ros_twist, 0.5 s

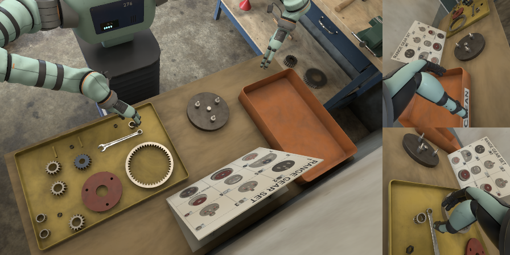R 431 -110 93, 1 0 -100, 76 65 1, 35, tips 12 16 104, 20 63 105, 5 63 105. L 436 461 178, 0 0 -100, -64 77 -1, 81, tips 13 10 103, 18 -89 104, 3 -90 105. Base. Camera 833 -184 890, -32 29 -90, 47 88 12

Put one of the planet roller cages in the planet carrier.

right_twist: {linear: {x: -0.022, y: -0.010, z: -0.001}, angular: {x: 0.00, y: 0.01, z: 0.11}}
right_gripper: {position: 0.035}
right_thumb: {thumb_x: 0.000, thumb_y: 0.000, thumb_z: 0.000}
right_index: {index_x: 0.000, index_y: 0.000, index_z: 0.000}
right_middle: {middle_x: 0.000, middle_y: 0.000, middle_z: 0.000}
left_twist: {linear: {x: 0.001, y: 0.000, z: 0.000}, angular: {x: 0.00, y: 0.00, z: 0.00}}
left_gripper: {position: 0.081}
left_thumb: {thumb_x: 0.000, thumb_y: 0.000, thumb_z: 0.000}
left_index: {index_x: 0.000, index_y: 0.000, index_z: 0.000}
left_middle: {middle_x: 0.000, middle_y: 0.000, middle_z: 0.000}
cmd_vel: {linear: {x: 0.000, y: 0.000}, angular: {z: 0.000}}
